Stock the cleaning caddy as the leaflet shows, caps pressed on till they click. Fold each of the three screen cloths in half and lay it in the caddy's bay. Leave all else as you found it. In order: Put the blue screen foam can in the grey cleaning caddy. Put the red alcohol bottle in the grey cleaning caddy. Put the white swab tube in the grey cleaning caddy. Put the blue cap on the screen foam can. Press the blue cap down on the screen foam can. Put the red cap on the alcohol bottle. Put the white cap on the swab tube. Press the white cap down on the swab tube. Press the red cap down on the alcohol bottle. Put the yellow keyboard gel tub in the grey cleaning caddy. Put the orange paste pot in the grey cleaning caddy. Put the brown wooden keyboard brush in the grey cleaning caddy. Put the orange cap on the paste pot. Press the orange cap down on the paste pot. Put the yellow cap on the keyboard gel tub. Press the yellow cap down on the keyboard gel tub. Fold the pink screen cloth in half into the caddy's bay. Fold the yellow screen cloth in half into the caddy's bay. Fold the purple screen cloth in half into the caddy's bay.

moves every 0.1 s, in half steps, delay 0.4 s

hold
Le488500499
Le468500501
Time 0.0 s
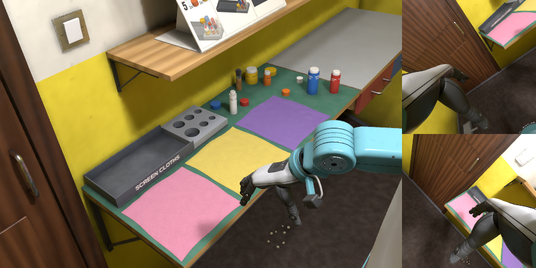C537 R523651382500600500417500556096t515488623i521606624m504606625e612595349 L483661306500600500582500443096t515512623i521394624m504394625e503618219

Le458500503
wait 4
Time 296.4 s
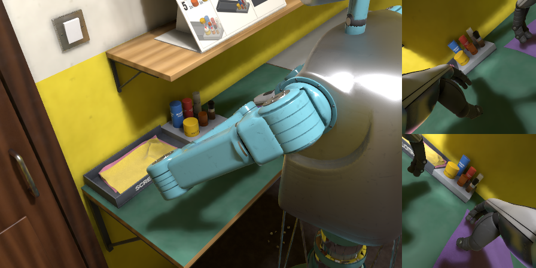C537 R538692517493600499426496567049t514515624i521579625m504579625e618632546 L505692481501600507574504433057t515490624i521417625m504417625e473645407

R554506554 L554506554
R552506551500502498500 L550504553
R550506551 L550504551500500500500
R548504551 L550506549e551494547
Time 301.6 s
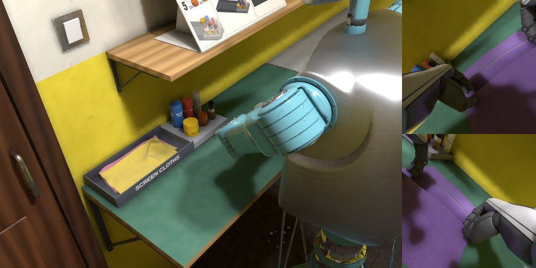C537 R574700553495600498426498568002t516542622i521557624m504561625e654609539 L539701520500600507574505432019t516468623i521436625m504432624e511649442

Lt499509501
Rt501515494i499489496m501493497
R500502502
Ri499488496
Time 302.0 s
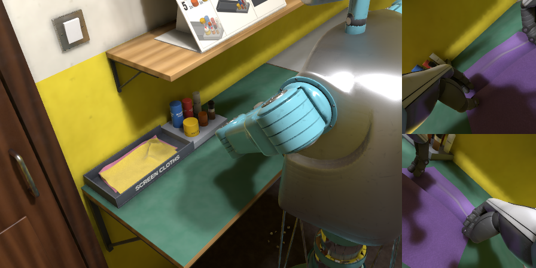C537 R574700553495600497426498568001t516542622i521556624m504560625e654609539 L539700520500600507574505433025t515472624i521432626m504432625e511649442

Lt499503500
Rm500493498
Lt499502500
Rt501516493i500488495 L502504500t500501500
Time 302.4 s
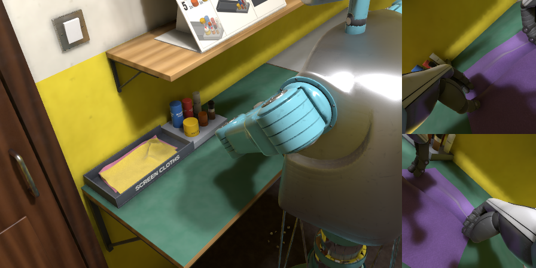C537 R574700553495600497426498568001t516542622i520556624m505559624e654609539 L539700520500600507574505432030t515477625i521432626m504432625e511649442

Rt501517493m500493497 L502506500498500496500
R502504502i500487495 L502506500495500494500t500500501
L500504500493500495500t500502501i500502500m500501500
L500504500496500496500t500501500i500503499m500501500
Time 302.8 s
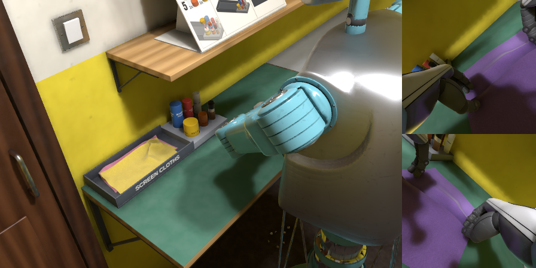C537 R574700553495600497426498568001t516541622i520556624m505558625e654609539 L539700520500600507574505432030t515477624i521432626m504432625e511649442

Rm500492497 L502504498t501492498i499508498m500504499
L504504496t502482495i499513496m500507498
L506504495t502476493i499515495m500510497
Rt501518493 Lm500508498
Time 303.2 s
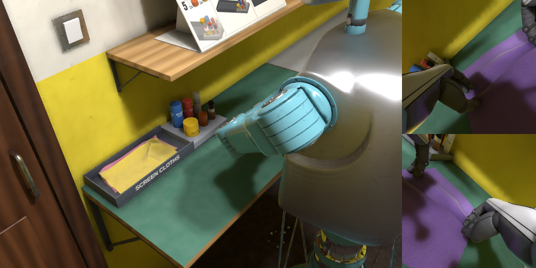C537 R574700553495600497426498568001t517541622i521556625m505558625e654609539 L539700520503600504574500432029t515476625i521433626m504431625e511648442

L504502498i500507498m500506499
L504502498t501490497i500507498
Ri499486494 L504502498i500508498m500503500
Rm500492496 L504502498t501489496i499509497m500503499
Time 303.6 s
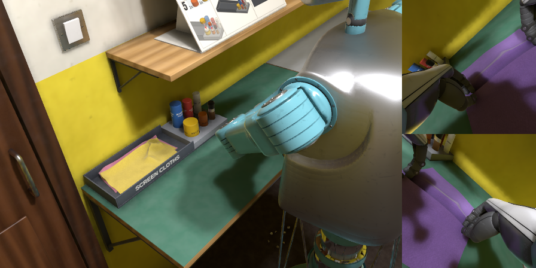C537 R574700553495600497426498568000t517541622i521556625m504557625e654609539 L540701519504600504574500432003t516460620i520445622m504438623e511649442

Rt501518492 L504502496t501489496i499511497m500504499
Ri498486494 L506504495t501488495i499512496m500504499
L506504495
Lt502487495i500512495m500504499
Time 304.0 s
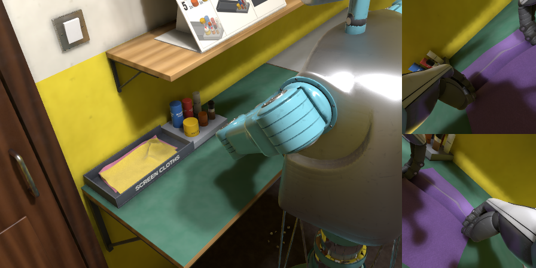C537 R574700553495600497426498568000t517542623i522556625m504558625e654609539 L541700518504600504574500432000t516458621i521445623m504442623e512649442

L504506496500500500500
L504506496i499513495
Lt501486494
hold
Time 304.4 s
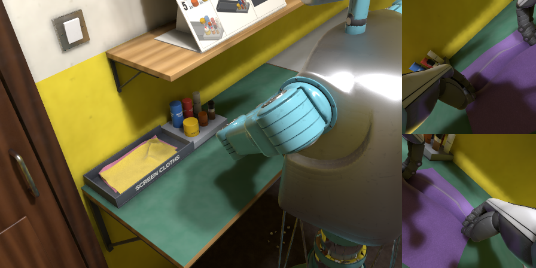C537 R574700553495600497426498568000t517542623i522556625m504557625e654609539 L542700518504600504574500432000t516458621i520445624m504445623e512649442

Lm501503499
hold
hold
L500506500500500502500m500504499
L502506500505500508500t502488496i500512496m500503499
